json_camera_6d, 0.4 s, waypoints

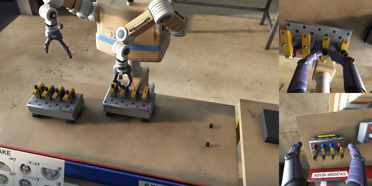R -440 -214 1461, -1 73 68, 94 23 -24, 126, tips 0 -74 146, 0 74 147. L -88 -38 1445, -1 73 69, -100 -2 1, 8, tips 0 11 145, 0 -14 146. Base. Camera 1142, 1 -73 -68
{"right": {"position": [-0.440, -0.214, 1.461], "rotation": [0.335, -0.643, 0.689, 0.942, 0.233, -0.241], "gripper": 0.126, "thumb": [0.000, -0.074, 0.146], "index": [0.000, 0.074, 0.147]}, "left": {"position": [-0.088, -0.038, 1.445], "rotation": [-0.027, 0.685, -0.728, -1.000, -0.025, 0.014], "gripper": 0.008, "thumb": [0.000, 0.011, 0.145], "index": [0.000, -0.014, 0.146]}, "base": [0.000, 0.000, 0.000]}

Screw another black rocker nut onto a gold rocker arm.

{"right": {"position": [-0.440, -0.214, 1.461], "rotation": [0.335, -0.643, 0.689, 0.942, 0.233, -0.242], "gripper": 0.126, "thumb": [0.000, -0.074, 0.146], "index": [0.000, 0.074, 0.147]}, "left": {"position": [-0.087, -0.039, 1.445], "rotation": [-0.814, 0.393, -0.428, -0.581, -0.562, 0.589], "gripper": 0.000, "thumb": [0.000, -0.029, 0.114], "index": [0.000, 0.040, 0.094]}, "base": [0.000, 0.000, 0.000]}
